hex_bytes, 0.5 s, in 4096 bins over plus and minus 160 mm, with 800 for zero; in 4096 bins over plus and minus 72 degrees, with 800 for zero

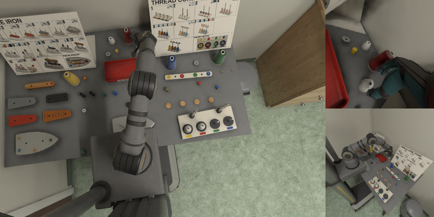R -130 1034 549, 0 100 0, -54 0 84, 52, tips 12 7 104, 18 71 106, 3 72 105. Base. Camera 1095, 0 98 20, 100 0 0

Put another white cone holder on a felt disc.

8017EC8008008008005C0800800800800800800800800800800800800
